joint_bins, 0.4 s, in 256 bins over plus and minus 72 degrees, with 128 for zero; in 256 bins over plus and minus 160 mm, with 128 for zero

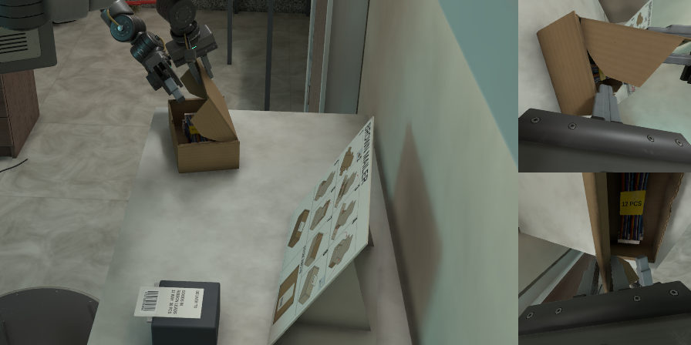R joints 91 -4 -112 95 -64 -23 100, 516 37 164, 36 11 -93, -93 7 -35, 21. L joints 54 40 -108 86 8 31 -71, 469 91 88, 9 -96 -25, -50 -26 82, 0. Torso joints 824. Base. Camera -102 -1604 1010, 36 76 -54, 91 -41 3

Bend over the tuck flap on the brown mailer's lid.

130 127 128 134 126 128 135 103 129 129 128 131 127 127 128 0 128 128 128 128
